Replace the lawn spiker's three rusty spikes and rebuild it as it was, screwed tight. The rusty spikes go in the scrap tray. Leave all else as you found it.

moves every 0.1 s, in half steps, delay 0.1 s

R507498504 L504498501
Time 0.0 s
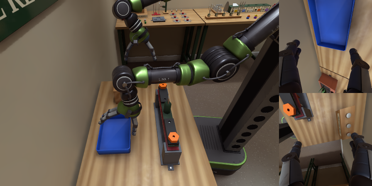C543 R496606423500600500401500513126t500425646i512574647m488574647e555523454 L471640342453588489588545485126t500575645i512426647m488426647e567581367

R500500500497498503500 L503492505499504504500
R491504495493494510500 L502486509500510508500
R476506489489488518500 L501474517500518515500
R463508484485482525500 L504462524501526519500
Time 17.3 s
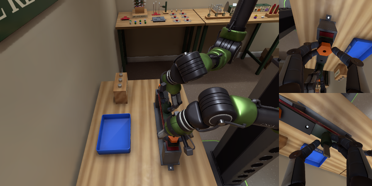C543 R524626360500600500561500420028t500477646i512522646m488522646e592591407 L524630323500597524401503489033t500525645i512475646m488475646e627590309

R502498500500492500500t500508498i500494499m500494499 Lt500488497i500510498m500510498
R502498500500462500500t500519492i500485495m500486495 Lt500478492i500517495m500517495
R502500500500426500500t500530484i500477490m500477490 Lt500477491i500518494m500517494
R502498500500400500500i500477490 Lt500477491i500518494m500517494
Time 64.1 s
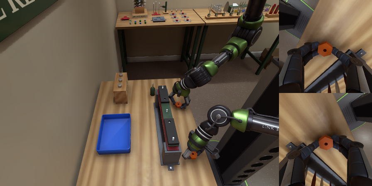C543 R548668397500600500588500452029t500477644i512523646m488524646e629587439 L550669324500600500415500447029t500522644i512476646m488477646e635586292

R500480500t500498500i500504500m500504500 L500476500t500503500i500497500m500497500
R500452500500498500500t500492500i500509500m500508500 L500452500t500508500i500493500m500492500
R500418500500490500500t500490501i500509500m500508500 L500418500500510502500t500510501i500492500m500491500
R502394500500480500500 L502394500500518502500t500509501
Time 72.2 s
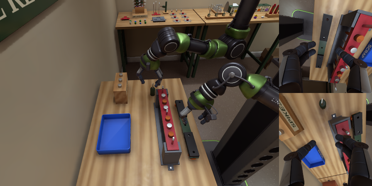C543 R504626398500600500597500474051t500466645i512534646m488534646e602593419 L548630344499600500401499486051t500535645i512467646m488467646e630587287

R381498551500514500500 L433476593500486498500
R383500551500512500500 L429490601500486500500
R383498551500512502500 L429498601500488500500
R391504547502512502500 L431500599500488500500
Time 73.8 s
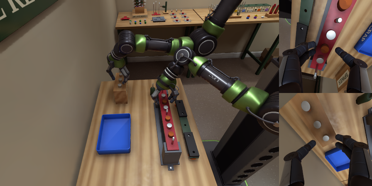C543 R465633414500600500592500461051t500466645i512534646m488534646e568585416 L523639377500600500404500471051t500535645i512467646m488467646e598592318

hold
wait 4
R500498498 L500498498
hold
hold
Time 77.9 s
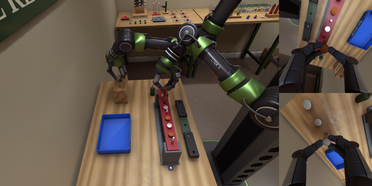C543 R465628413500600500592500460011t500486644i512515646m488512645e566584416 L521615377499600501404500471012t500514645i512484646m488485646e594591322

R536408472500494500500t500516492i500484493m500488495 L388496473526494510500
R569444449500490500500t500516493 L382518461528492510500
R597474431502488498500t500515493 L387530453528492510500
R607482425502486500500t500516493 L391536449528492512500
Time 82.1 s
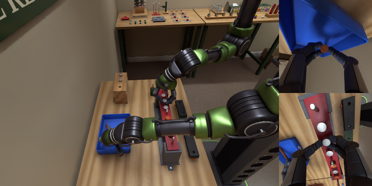C543 R523639377500600500599500486011t500486644i512515646m488512645e611592424 L459660345473579555411501455012t500514645i512483647m488486645e571586313

hold
R502498502500502500500t500507497i500492497m500494498 L502498502500502500500t500494498i500506498m500504499
Rt500500501i500499500m500499500 Lt500500499i500499500m500501500
Rt500499500i500502500m500502500 Lt500501500i500498500m500498500
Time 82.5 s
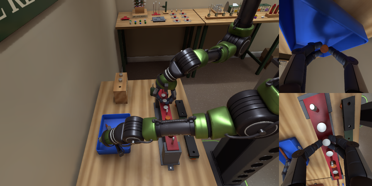C543 R523639377500600500599500485011t500485644i512515646m488512645e611592424 L459660345473579556410501455013t500514645i512483647m488486645e571586313

R502494500500498500500t500498500i500503500m500503500 L502496498t500502500i500497500m500497500
R502476500t500497499i500504500m500504500 L506480490498498500500t500503500i500497500m500496500
R500454502t500493500i500506500m500508500 L512460480t500509500i500494499m500492500
R488434514500504500500t500493501m500509501 L512430478492500498500i500496499m500494501
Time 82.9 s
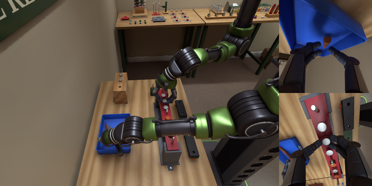C543 R523637377500600500599500486019t500482644i512519647m488516646e611592424 L459658344473579555411501455020t500518645i512479647m488482646e571586313

R470430528500508500500m500507501 L510404482486504494500
R439448549500512500500 L508384488480506492500m500498501
R417474569500512500500i500501500m500501500 L510378494476508490500
R401492583500512500500t500499500 L532386502472508490500m500499500
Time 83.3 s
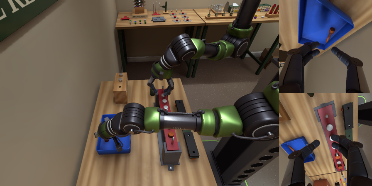C543 R516626383500600500598500481030t500476645i512523647m488524647e607592422 L461642341477584549410500457031t500525645i512476646m488477646e575588312

R399498587500512500500 L558402511470508488500
R399498587502512500500 L592434517470508488500
R401498587502512502500 L614464523472508488500
R399498587502512502500 L626488525474508490500
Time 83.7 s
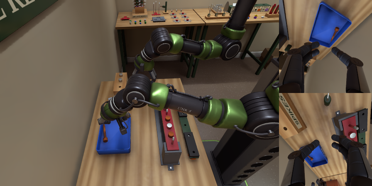C543 R498626398501600500597499474031t500475645i512524647m488524646e597592417 L471626342484593534408499461032t500525645i512476646m488476646e579589314

R399498585500514502500 L628496525476508490500
R397498585500514502500 L628500525476508490500
R399500585500512502500 L626500525476508490500
R401506585502512502500 L628502527476506490500
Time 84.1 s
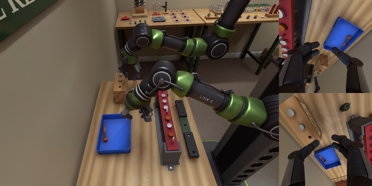C543 R480626413501600499594499466031t500475645i512524647m488524646e582590417 L493625346491598520406498465032t500525645i512476646m488476646e593592314

R409516579502512502500 L628502527476506490500
R435538555 L626502525476506488500
R466560530 L618508523476508490500
R490564510 L588528517484506492500
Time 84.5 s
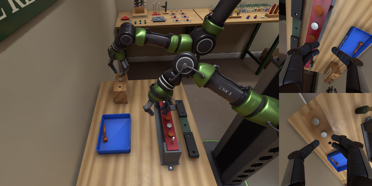C543 R465630425501600500592499461031t500475645i512524647m488524646e568585419 L515626351497600506405499469032t500525645i512476646m488476646e604593310

R500554500 L554548509
R504542498 L524554502
R502534496 L506548500498500498500
R502522498500500500500 L502540500
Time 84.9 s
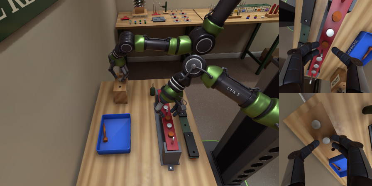C543 R464640426500600500592500461031t500475645i512524647m488524646e567585420 L524633352500600500404500471032t500525645i512476646m488476646e610592306

L502532500
L504520500
L504510500
hold
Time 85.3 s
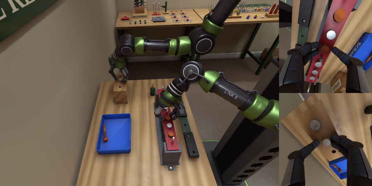C543 R464642426500600500592500461031t500475645i512524647m488524646e567585420 L524639352500600499404500471032t500525645i512476646m488476646e610592306

hold
hold
hold
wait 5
R500498500500502500500t500508500i500495500m500495500 L502500500500502500500t500492500i500508500m500505500
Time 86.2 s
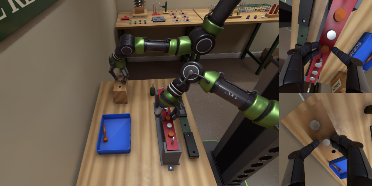C543 R464642426500600500592500460031t500475645i512524647m488524646e567585420 L524639352500600500404500471032t500525645i512476646m488476646e610592306

Rt500510500 Lt500490500i500510500
Rt500505500i500495500 Lt500495500i500505500
R502498498500498500500t500504500i500494500m500495500 Lt500496500i500505500m500505500
Ri500495500m500495500 L502498498t500501500m500505500
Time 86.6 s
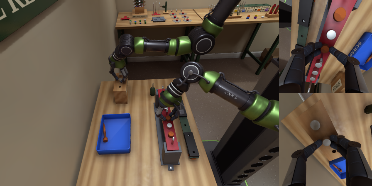C543 R464642426500600500592500460019t500483645i512519647m488519646e567585420 L524639352500600500404500472018t500518645i512483647m488481646e610592306

Rt500501500i500499500m500499500 L502498498500498500500t500499500i500501500m500499500
Rt500506498i500496498m500497499 Lt500489496i500508497m500506498
Rt500510495i500492496m500494497 Lt500484493i500512495m500510496
Rt500507497i500494498m500496499 Lt500489495i500508496m500507497
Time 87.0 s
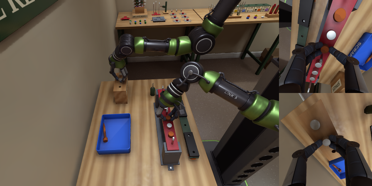C543 R464642426500600500592500461014t500485645i512517647m488516646e567585419 L524639352500600500404500471013t500515645i512485646m488484646e610592306

R502494500t500507497i500493497m500495498 L502494500t500490496i500510496m500507497
R504474500t500511495i500489496m500492497 L502476500t500489496i500512496m500508497
R502450500t500513494i500487495m500490496 L502452500t500487494i500513495m500510496
R502418500t500514494i500486495m500490496 L502420500t500486494i500514495m500511496
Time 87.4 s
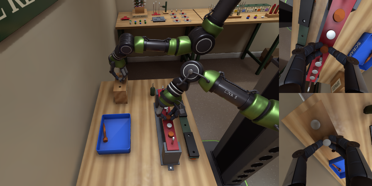C543 R464640426500600500592500461012t500486644i512516646m488515645e567585420 L524637352501600500404500471012t500514644i512485646m488485645e610592306

R502392498t500516493i500485494m500489496 L502398500
R504376496t500518492i500483494m500487495 L496382500502500502500t500485494
R510378486t500520490i500481492m500485494 L482384500506500502500t500483492i500516493m500512495
R530410456500496500500t500521490i500480492m500484494 L446418495514496502500t500481491i500517492m500514494
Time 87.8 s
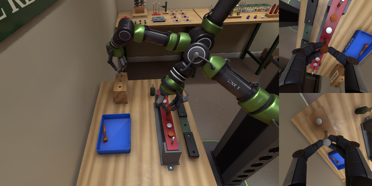C543 R465622425500600500592500461011t500487644i512516646m488514645e566584419 L524619352500600500404500471011t500514644i512485646m488485645e607593308

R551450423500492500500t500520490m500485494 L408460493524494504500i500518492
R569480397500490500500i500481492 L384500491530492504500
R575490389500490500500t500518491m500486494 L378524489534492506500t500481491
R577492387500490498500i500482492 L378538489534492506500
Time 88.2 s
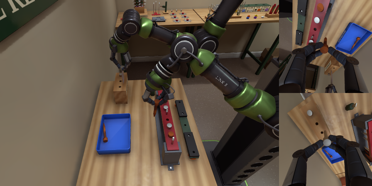C543 R473613412499600500594500465010t500487644i512516646m488514645e570586416 L508613352498599514405503468011t500514644i512486646m488486645e598592314

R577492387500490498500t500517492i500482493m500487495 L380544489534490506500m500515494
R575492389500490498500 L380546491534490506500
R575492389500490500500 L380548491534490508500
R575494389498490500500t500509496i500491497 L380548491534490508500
